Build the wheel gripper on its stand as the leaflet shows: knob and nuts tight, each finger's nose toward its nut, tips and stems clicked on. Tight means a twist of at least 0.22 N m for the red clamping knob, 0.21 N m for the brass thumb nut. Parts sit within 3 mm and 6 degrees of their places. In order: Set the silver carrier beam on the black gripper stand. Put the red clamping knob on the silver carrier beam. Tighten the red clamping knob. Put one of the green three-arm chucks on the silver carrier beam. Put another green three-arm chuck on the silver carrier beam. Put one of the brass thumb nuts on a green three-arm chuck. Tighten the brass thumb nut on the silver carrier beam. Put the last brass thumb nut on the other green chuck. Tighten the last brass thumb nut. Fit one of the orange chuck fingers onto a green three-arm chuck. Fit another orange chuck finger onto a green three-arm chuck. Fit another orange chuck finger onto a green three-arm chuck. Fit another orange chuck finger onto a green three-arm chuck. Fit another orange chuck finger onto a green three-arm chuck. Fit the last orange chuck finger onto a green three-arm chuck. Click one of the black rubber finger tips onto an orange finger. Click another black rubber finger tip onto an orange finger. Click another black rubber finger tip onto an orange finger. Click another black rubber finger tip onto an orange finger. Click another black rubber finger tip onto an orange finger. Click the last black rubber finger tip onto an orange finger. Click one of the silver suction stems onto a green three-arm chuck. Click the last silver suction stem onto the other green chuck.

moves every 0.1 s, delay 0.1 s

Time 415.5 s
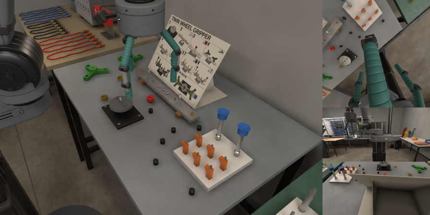C538 R485584381499600500555500417128e433488366

hold
R500502500
R500506500e500506500
R500512500e500514500
R500518500e499519500
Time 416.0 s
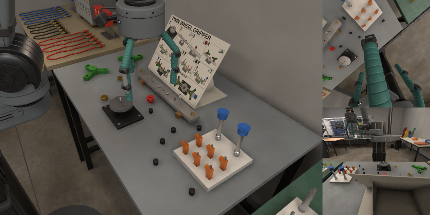C538 R485586381499600500555500417128e433489366

R500523500e501521500
R500526500e502521500
R500524500e501520500
R500520500e500520500
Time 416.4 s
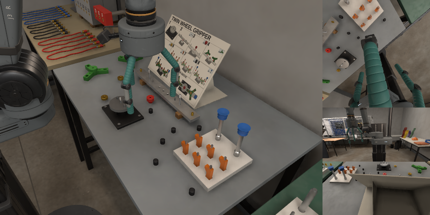C538 R485596381499600500555500417128e434498366

R500519500e499520500
R500520500e500520500
R500519500e500520500
R500519500e499520500
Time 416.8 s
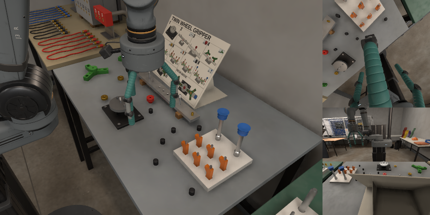C538 R485605382499600500555500417128e434507366

R500521500e500521500
R500521500e500521500
R500520500e500521500
R500521500e500521500
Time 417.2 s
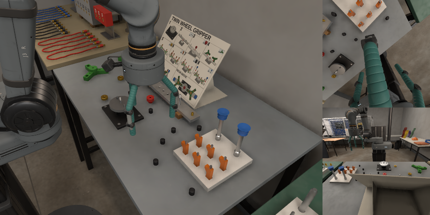C538 R485614381499600500555500417128e434516366

R500521500e500521500
R500520500e500521500
R500515500e498520500
R500509500e498516499
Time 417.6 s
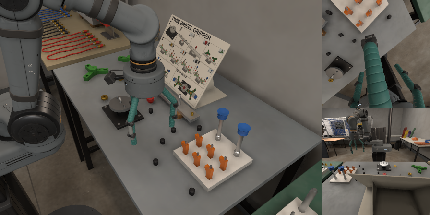C538 R485623381499600500555500417128e434525366

R500504500
hold
hold
hold
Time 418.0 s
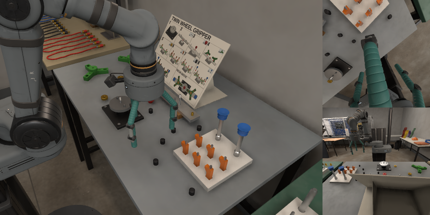C538 R485625381499600500555500417128e433529366

hold
R498501504500500500460
R494502510500500500460
R489503520500500500460
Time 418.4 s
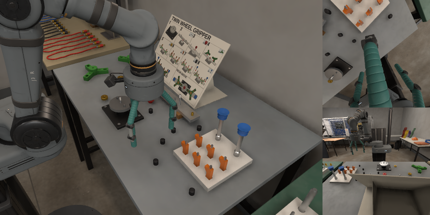C538 R485625383499600500555500417125e433529366

R484503530500500500460
R478504539500500500460
R474506546500500500460
R471507551501500500460
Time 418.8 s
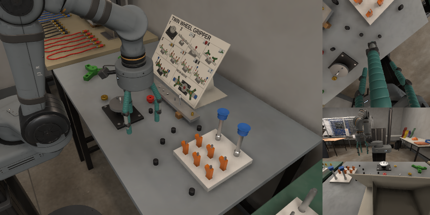C538 R477627397500600499555500417091e431528369

R470507552501500501460
R470506552501500501467
R470506552
R470506553
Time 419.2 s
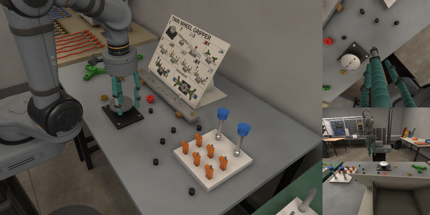C538 R464629419500600499555499416055e431528377

R470507552
R471507552
R471507552
R471509552
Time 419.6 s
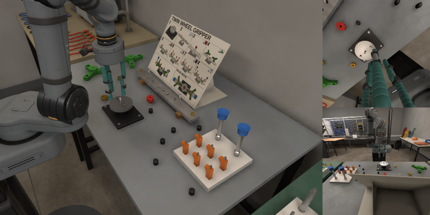C538 R451632442500600499555499417045e434529392

R471511552
R471516551
R473523548
R477531543e495518547
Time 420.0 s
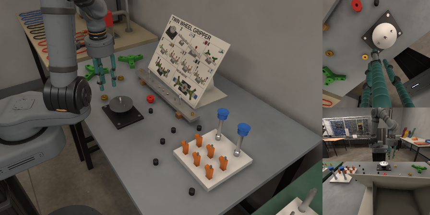C538 R438639464500600499555499417045e433531413

R481537536
R488538523
R494534513
R498525505
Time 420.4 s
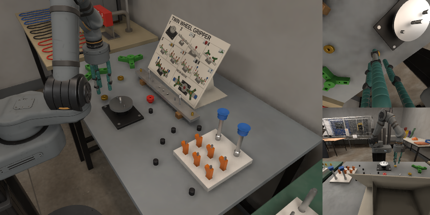C538 R431654477500600499555499417045e431539433

R501515501
R502507499
hold
hold
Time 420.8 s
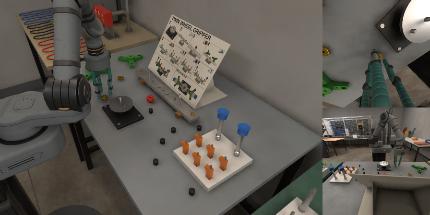C538 R431660478500600500555500416045e431543438

hold
hold
R502501498
R503504496500499500500
R503508496
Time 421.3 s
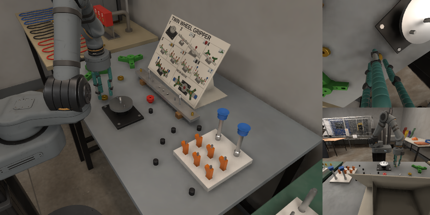C538 R431660477500600500555500417045e431543438

R502511496
R501510498
R501507500
hold
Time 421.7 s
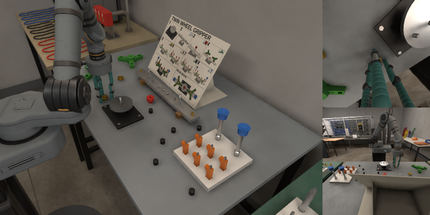C538 R432664476500600500556500417045e431545439

R500502500500500500473
hold
hold
R501502501501500500500
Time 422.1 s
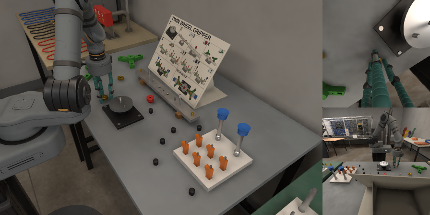C538 R432665476500600499556500417036e431545439

hold
hold
R501501501
R501497501
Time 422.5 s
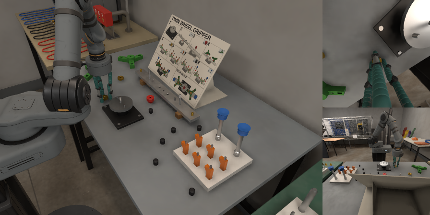C538 R432665476500600500556500417032e432545439

R499492501
R492485504
R482482508
R469487515
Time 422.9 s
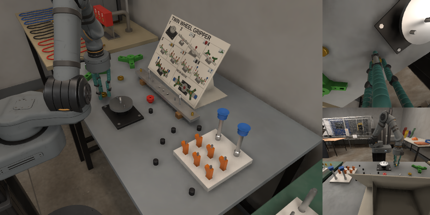C538 R430660477500600501556501417032e431543437

R459495520
R456503521
R459508520
R470512514
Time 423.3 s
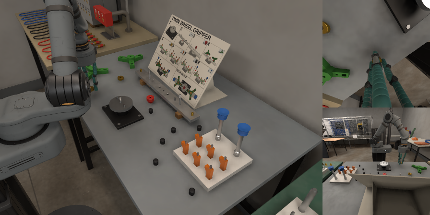C538 R413659486500600500556499417032e422543443

R483515508
R493513503
R499509501
R500504500
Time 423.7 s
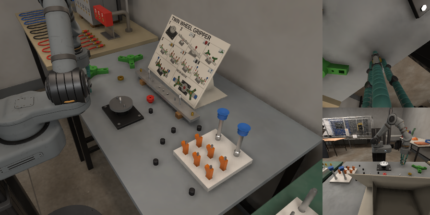C538 R406665489500600500556500417032e416547449

hold
hold
R500500500500500500500
hold
hold
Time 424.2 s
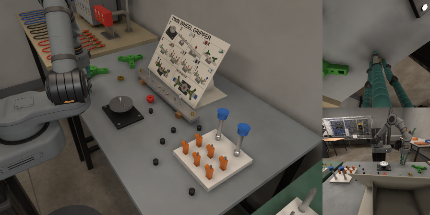C538 R406665489500600500556500417032e416548450

hold
R500500500500500500514
R500500500500500500511
hold
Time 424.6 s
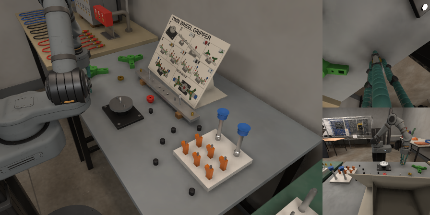C538 R406665489500600500556500417036e416548450

hold
hold
R501498500
R501493500
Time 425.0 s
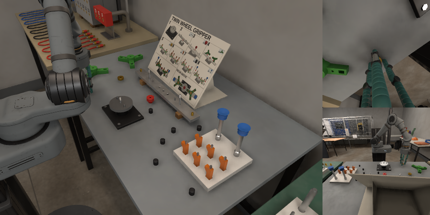C538 R406664489500600500556500417043e416548450

R506488499
R513483498500499500500
R527483497500496500500
R541485496500493500540
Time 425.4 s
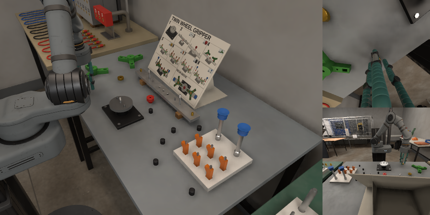C538 R410658489500600500557500418043e418545447

R552488495500492500540
R558490495500490499540
R561492495500489499540
R561493494500489499536
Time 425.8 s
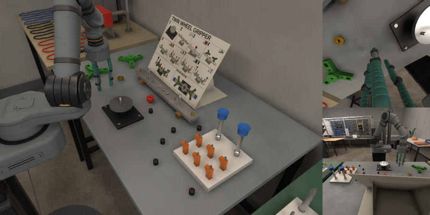C538 R433653486500600501568501427058e430542441

R561494494499490499500
R561495494499490499500
R561496494500489499500
R562496493500489499500
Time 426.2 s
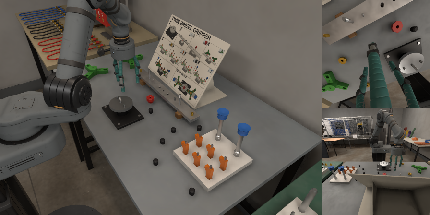C538 R460651484499600500579501438090e443543438

R561497494500489499500
R559499494500490499500
R552502495500492499500
R542505496500494499500
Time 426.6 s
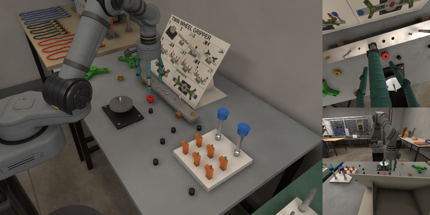C538 R486650481499600500587501451090e457548437

R527508498
R513509500
R504506501
hold
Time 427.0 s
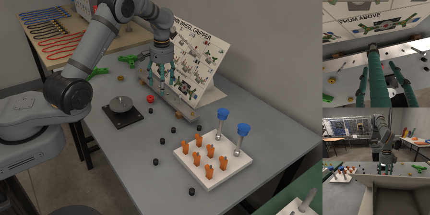C538 R496653480499600500589501455090e464553438

hold
R500500500
hold
hold
R500504496
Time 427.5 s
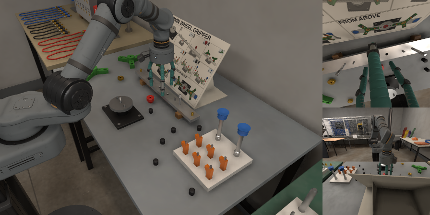C538 R496653480500600500589500455090e464553438

R500508492
R500511494
R499511498500499500500
hold
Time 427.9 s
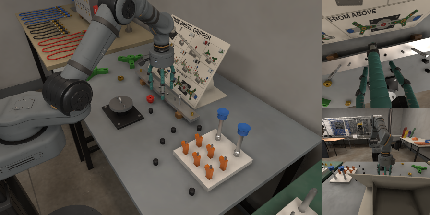C538 R496657478500600500589500455090e465554437

R500502500
hold
R501500500500500500466
hold
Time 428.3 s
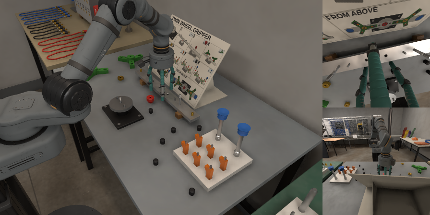C538 R496658478500600500590500456090e465554437

hold
hold
hold
R500500501
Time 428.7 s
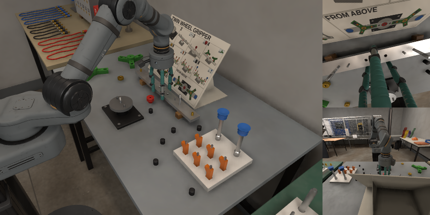C538 R496658477500600500589500455069e465555437

hold
hold
R500497501
R500493501
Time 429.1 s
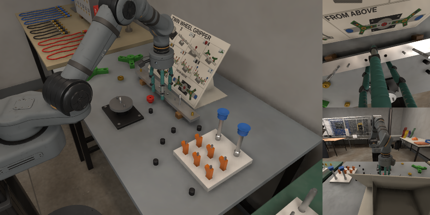C538 R496658477500600500589500455068e465554437

R496485498
R488476492
R478471486
R470473481
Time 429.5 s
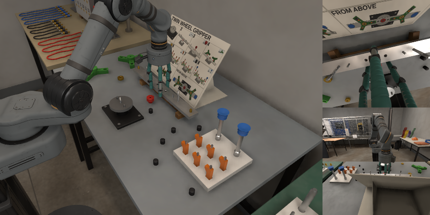C538 R493652476500600500590500456068e462551435

R464479477
R462483476
R461484476
R461485476
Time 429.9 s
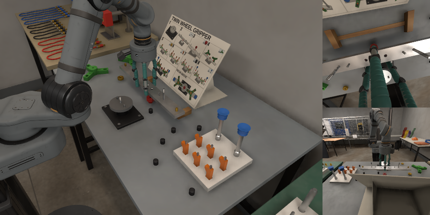C538 R477644466501600500590499456068e452540424

R461487475e479487471
R461489475
R463492476
R467496480500501501500
